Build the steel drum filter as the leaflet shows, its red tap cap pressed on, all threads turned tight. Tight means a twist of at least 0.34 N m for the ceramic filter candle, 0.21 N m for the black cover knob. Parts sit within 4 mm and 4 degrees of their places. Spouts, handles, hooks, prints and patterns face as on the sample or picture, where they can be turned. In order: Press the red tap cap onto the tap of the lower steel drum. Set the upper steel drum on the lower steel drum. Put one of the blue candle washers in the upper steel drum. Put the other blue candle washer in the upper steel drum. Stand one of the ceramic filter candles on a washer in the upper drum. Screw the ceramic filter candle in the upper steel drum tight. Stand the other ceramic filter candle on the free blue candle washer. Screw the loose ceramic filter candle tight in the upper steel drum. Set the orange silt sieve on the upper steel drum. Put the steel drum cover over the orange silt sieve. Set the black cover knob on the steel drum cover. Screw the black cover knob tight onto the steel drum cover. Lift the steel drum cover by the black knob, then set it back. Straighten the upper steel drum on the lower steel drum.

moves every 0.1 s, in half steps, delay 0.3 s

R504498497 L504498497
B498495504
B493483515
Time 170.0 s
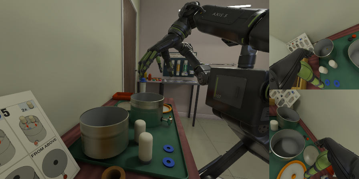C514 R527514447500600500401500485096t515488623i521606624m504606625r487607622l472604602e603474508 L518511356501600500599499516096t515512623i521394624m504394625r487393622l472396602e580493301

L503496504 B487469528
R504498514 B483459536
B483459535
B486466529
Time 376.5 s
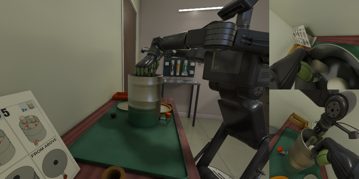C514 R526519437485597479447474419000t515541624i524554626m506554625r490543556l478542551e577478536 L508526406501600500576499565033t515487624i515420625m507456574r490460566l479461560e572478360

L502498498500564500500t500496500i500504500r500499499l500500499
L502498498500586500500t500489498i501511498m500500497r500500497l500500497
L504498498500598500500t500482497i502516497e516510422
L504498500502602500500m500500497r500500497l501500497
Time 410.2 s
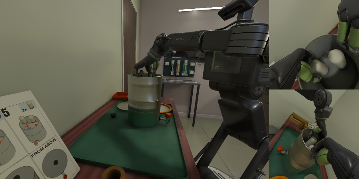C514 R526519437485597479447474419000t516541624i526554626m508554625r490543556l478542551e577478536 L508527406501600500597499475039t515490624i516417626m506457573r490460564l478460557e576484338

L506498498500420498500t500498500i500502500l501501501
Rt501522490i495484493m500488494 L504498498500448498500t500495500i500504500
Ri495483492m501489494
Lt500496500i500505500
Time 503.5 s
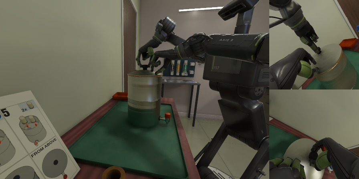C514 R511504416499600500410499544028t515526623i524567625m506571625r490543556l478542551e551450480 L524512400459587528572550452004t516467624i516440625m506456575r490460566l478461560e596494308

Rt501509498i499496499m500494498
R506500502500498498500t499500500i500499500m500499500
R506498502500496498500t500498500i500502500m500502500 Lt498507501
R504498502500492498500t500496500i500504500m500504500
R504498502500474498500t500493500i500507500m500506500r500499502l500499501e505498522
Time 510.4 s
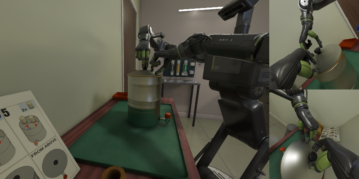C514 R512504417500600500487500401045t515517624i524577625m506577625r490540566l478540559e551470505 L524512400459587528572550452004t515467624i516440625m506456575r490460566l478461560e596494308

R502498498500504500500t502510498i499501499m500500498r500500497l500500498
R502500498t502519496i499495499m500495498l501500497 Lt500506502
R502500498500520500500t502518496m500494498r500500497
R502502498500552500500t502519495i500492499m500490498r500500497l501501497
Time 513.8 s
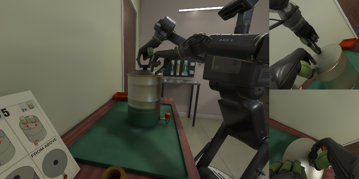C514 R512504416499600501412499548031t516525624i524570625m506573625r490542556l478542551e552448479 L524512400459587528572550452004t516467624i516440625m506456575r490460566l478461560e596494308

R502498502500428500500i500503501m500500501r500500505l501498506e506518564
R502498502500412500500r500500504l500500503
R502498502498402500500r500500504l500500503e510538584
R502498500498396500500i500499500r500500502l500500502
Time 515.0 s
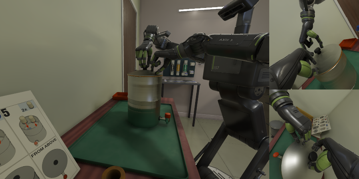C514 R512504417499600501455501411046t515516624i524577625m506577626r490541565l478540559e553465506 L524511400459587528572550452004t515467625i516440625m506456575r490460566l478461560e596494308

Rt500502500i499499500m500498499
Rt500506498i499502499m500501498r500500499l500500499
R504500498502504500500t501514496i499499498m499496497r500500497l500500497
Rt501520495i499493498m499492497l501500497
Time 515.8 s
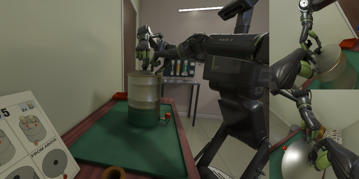C514 R512504417500600501491501400030t515524624i523568624m506570624r490540563l479539557e550470504 L524511400459587528572550452005t514468624i516440625m506456575r490460566l478461560e596494308

R500502500500570500500t506519495i499494499r500500497l500500498
R500502500500536502500m499488497l500500498 Lt501506502
Rt509520495r500501498l500501498
Lt501506502
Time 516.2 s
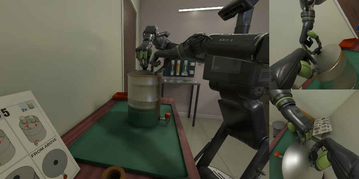C514 R512504416499600501445500416029t511525623i524566624m507571625r490540560l479540554e554464507 L524512400459587528572550452004t514467624i516440625m506456575r490460566l478461560e596494308

Rt510520495m499487496r499501499l500501499
R500502502500506498500t511525493i498492498m499485495r499501499l500501499
R500502502500516498500t512526492m499484495e502488494 Lt502507501
R500502502502522500500t512528491i498490497m499483494r500501499
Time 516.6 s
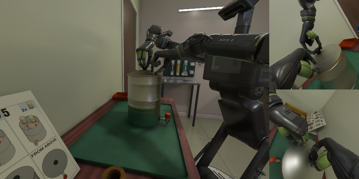C514 R512504416498600500433499426029t510525624i524566624m507571625r491541558l479540552e554462507 L524512400458587528572550452004t515467624i516440625m506456575r490460566l478461560e596494308

R500502502502526500500r500502499
R500502502502520500500
Rt513529490m498483494
R500502502500506500500
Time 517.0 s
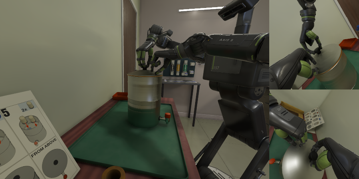C514 R512504416499600500427499432028t511524624i524565624m507570625r490542557l478541551e555460506 L524512400459587528572550452003t515467624i516440625m506456575r490460566l478461560e596494308

Rt515529490
hold
Rt517529490 Lt501508502
R498502502502508500500
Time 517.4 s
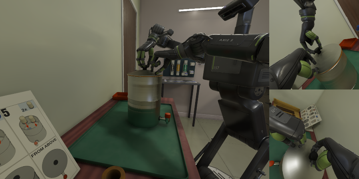C514 R512504416499600500422499438028t510525624i524565624m507570625r490543556l478541551e555459505 L524512400458587528572550452003t515466624i516440625m506456575r490460566l478461560e596494308

R498502502502518500500
R500502502502524500500
R500502502500526498500t518530490i498491497m499482494
R500502502500520498500 Lt502508502
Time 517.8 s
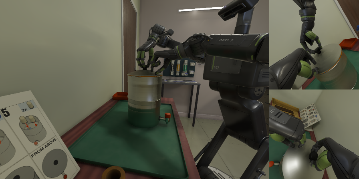C514 R512504416499600500420499440028t510525624i524565624m507570625r490543556l478541551e555459505 L524512400458587528572550452003t515467624i516440625m506456575r490460566l478461560e596494308

R500502500500512500500
hold
Lt503508502
hold
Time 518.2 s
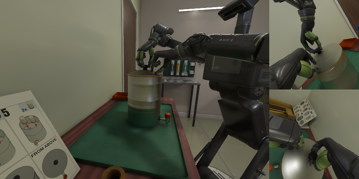C514 R512504416499600500412499452028t515524624i524565624m507569625r490543556l478541551e555457503 L524512400458587528572550452004t514467624i516440625m506456575r490460566l478461560e596494308

R500502500502500500500t514529490m499485494
R500502500502494500500
R500502500500490500500
R500502500500490500500t513528491i498491498m499485495
R502502500500492500500
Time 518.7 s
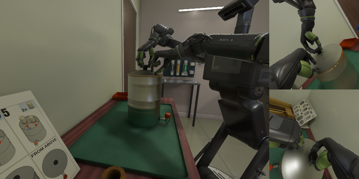C514 R512504416499600501413499451028t515524624i524565624m507569625r490543556l478541551e555457503 L524511400458587528572550452004t515467625i516440625m506456575r490460566l478461560e596494308

hold
L502502502t503508501
Rt510527491m499486495
Rt509526492i498491497m499487495
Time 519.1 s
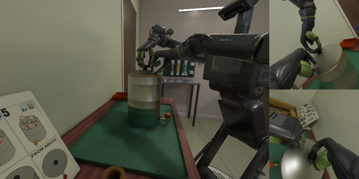C514 R512504417499600500417499444028t517524624i524566625m506569625r490543556l478541551e555458504 L524511400458587528572550452004t515467625i516440625m506456575r490460566l478461560e596494308

Rt509525492 L504502500
hold
Rt509526491 Lt502506501
Rt509528491m499486495
Ri498490497 Lt501505501
R500504498t509529490m499485494 L502502498
R500504496
Rt509529490 L502502496t500504501
R500504496
L500502496
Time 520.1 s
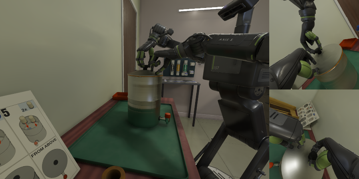C514 R512504417499600500417499444028t517524624i523566625m505569625r490543556l478541551e555459504 L524511400459587528572550452005t516468624i516440625m506456575r490460566l478461560e596494308

R500502496 L500502496t500504501
Rt508530490
Lt500503501
hold
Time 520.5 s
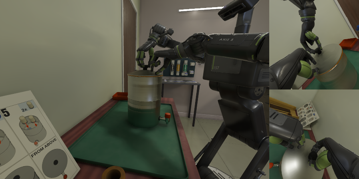C514 R512504416499600500417499444028t517524624i523566625m505568625r490543556l478541551e554458504 L523511399459587528572550452005t516468624i516440625m506456575r490460566l478461560e596494308

hold
R500504498500500500500t507529490 L502502500
L502502500500498500500t500503501
R500502498500498500500 L504504502500496500500
R500502498502496500500 L506504502500494500500
R500502498502496500500 L506504502500494500500
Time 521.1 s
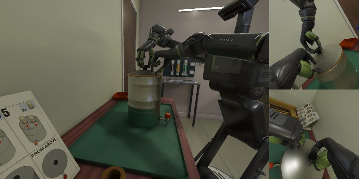C514 R512504416499600500417499444028t516524624i523566625m505568625r490543556l478541551e554459504 L523511399459587528572550452004t515467624i516440625m506456575r490460566l478461560e596494308

R500502498500494500500e500498500 L506504504500494500500
Rt506529491m501486495 L506504504500494500500
R498502498500496500500 L506504504
L506504502500498500500
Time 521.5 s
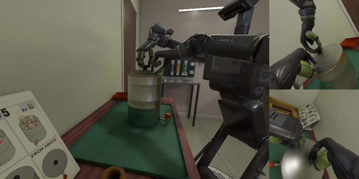C514 R512504416499600501419500441028t517524624i522566625m505568624r490543556l478541551e554459504 L524512399457587526574550455003t514466624i516440625m506456575r490460566l478461560e596495308

Rt504528491 Lt502506502
hold
Lt503507502
Rt503527492i499491498m499488496 Lt503508502
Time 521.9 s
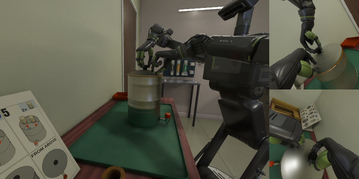C514 R511504416499600500421500439028t518523624i522566625m506568624r490543556l478541551e554459504 L524512400456587525575550457002t514465624i516440625m506456575r490460566l478461560e595496309

L502502502500498498500
R502502498 L504502502t503509501
R502502500500498500500 L506504504500496500500
R502502502500496500500t502526492i499492497 L508504504502494500500t504509501
R502502502500496500500 L508504504502494500500t503509502
R504502502502496500500t502525493m500488496 L508504504500494500500
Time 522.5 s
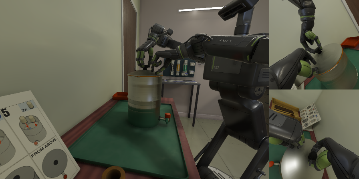C514 R512504416499600500421500439028t517523624i522565625m506568625r490543556l478541551e554459504 L524512400457587524576550458002t514465624i516440625m506456575r490460566l478461560e595495309

R504502502502496500500t502528491i499490497m500487495 L508504506500494498500t502509502
R504502504500496500500 L506504506500496498500t502510502
Rt501529491i499489497m500486495 L506504504500498500500
hold
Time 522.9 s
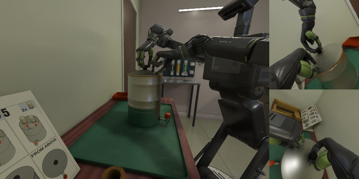C514 R512504416499600500423500437028t517524624i522566624m506568625r490543556l478541551e555459505 L525512400455586523577550461003t516466624i516440625m506456575r490460566l478461560e594497310

R502502502 Lt501510502
Rt499528491m500485494
hold
Rt499527491m500486494
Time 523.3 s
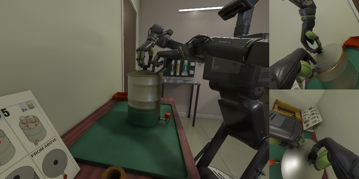C514 R512504416499600500423499436028t518524624i523567625m506569625r490543556l478541551e555459505 L526512401455586522578550463003t516467624i516440625m506456575r490460566l478461560e593497311

L504504502500498498500
L504504504500496498500t500510502
R502502502502498500500 L506504504500496500500
R502502504502496500500t498527491 L506506504500496500500
L506506506500496500500
R504502504500496500500 L506506506500496498500
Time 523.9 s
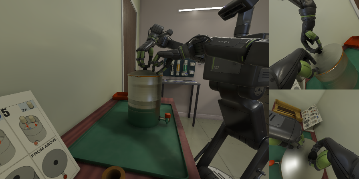C514 R512504416499600500423499436028t518524624i523567625m506569625r490543556l478541551e555459505 L526512401455587521579550465004t515467624i516440625m506456575r490460566l478461560e593497312

L506506506500496498500
hold
Rt497527491
L504506502
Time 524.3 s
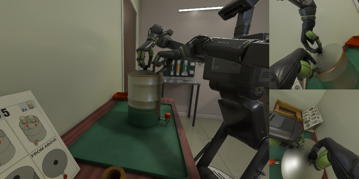C514 R512504416499600500425499434028t518525624i523567625m506569625r490543556l478541551e555460506 L526512401454587520580550467004t514467624i516440625m506456575r490460566l478461560e592497313

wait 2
R500502502t496527491
hold
R500502500 L504506502500498500500
hold
R498502498 L504506504500498498500
R498502496 L504506504500498498500
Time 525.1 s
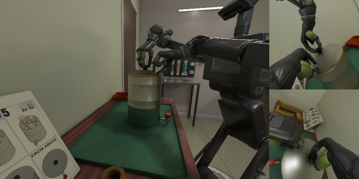C514 R512504417499600500425499434028t517524624i523567625m506569625r490543556l478541551e555460506 L526512401454587519580550468004t514467624i516440625m506456575r490460566l478461560e591497313

R498502496t495527491
R498502496 L504506502t502510502
L504506502500500500500
hold
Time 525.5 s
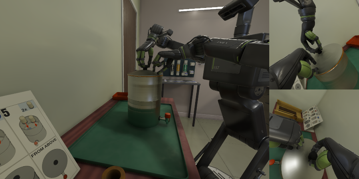C514 R512504416499600500425500434028t516524624i523566625m506568625r490543556l478541551e555460505 L527512402453587518581550470004t514467624i516440625m506456575r490460566l478461560e591498314

hold
R500502500 L504504502
R502502502 L504500502t503510503
L504494502
R502500502 L504488500t502509502
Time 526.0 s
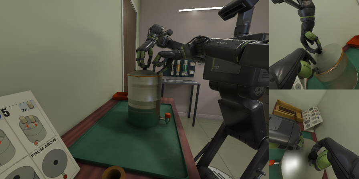C514 R512504416499600500425500434028t515524624i523566625m506568625r490543556l478541551e554460505 L527512402453586518581550470003t514467624i516440625m506456575r490460566l478461560e591498314

R502496502 L506480498
R502492502 L508472496t500504500
R504482500 L510462494t499495499e500470498
R504472500 L512458494t499492498
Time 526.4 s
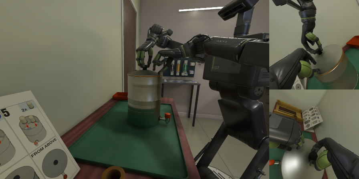C514 R512504416499600500425500434028t515524624i523566625m506569625r490543556l478541551e555460505 L527510402454587518581550470011t517474626i516440625m506456575r490460566l478461560e590497314

R504468498t503527492m500483494 L514462492t499492498
R504466498 L512468492t499496499
R504474498t506527492 L510476492
R502484500 L508486494
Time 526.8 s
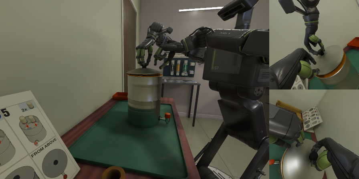C514 R512501416499600500425500434028t509525624i523565625m506571625r490543556l478541551e555459505 L528503401453587518581550470007t516470625i516440625m506456575r490460566l478461560e591492313

R502490500t506526492i499491497
L502496500
hold
hold
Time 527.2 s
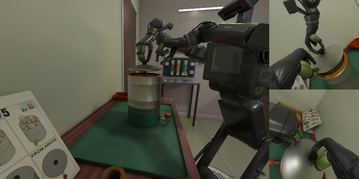C514 R512496416499600501425500434028t511524624i523565625m507570625r490543556l478541551e555458505 L530499399453587518581550470005t515468625i516440625m506456575r490460566l478461560e592489312

R500496512500502500500t505526492m499484494 L504498500t500505500i500494500
R497494530500504500500e511500520 Lt500509500i500490500
R491490554500506500500e519504536
R488488574500506500500e525512547
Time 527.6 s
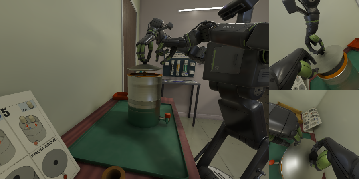C514 R512496417499600501425500434028t512524624i523565624m507570625r490543556l478541551e555457505 L529499399453587518581550470005t515468625i516440625m506456575r490460566l478461560e591489312

R486488584500508500500t504527491e527518551 Li499498500
R486492586500510500500e527522549 L502498502
R484494586502510500500e529520547 L496500504498500496500
R484496584502510500500e529520541 L490504510496502490500
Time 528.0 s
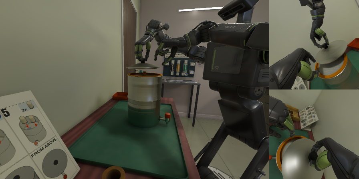C514 R509495430499600500422500437029t514524624i523566624m507569625r490543556l478541551e559459512 L530499399453587518581550470018t515476625i516430625m506456575r490460566l478461560e591489312

R486494582500510502500e529524539 L478506519492502482500
R486496584500510500500e531520537 L471510527489504476500
R486496584502510500500e527520531 L467510533489506474500
R486496580502510500500e525520527 L465512535489506474500
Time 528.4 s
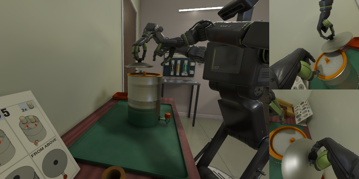C514 R505494449500600501418500443028t515524624i523566625m507569625r490543556l478541551e566463523 L528500401458589516583545468018t515477625i515430625m506456575r490460566l478461560e590487314

R491496558500508500500 L465512533489506474500
R495494536 L467512531487506474500
R500494516 L467510531489506474500
Rt503528491i499489497 L469510531489504476500
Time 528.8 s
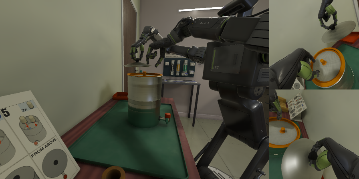C514 R502494467500600501414500450028t515524624i523566625m507569625r490543556l478541551e573468531 L520503409477597509589525461018t515477625i515430625m506456575r490460566l478461560e583482324

L477508523492504482500
L486504514496502488500
L496500504
L502498500500500500500
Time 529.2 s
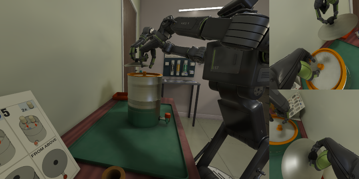C514 R501494470500600500413500450028t515524624i524566625m507569625r490543556l478541551e574470532 L513506415496600502590504456018t515477625i515430625m506456575r490460566l478461560e576478339

Rt503527492
L504498498
hold
hold
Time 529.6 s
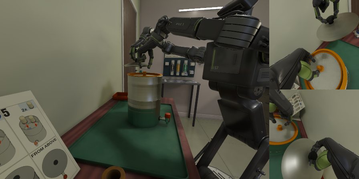C514 R501494470500600501413500450028t516524624i524566625m507569625r490543556l478541551e574470532 L512506417500600500590500456018t515477625i515430625m506456575r490460566l478461560e575477344

Rt502526492i498490497
Rt502525492
L504506498
L504514498
L502522496
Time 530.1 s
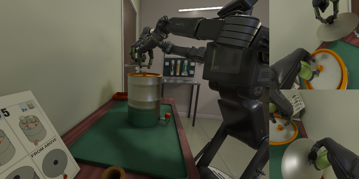C514 R501494470500600501413500450028t516524624i524566625m507569625r490543556l478541551e574470532 L512506417500600500590500456018t515477625i515430625m506456575r490460566l478461560e575477344

L502526496
L502526496
L504520496
L504510498e500502500
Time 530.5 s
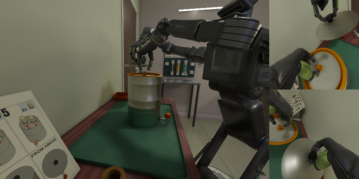C514 R501494470500600501413500450028t517524624i523566625m507569625r490543556l478541551e574470532 L512509416500600500590500456018t515477625i515430625m506456575r490460566l478461560e575479343

Rt500525492m499485494 Le500494502
hold
Lt500494500i500505500
hold
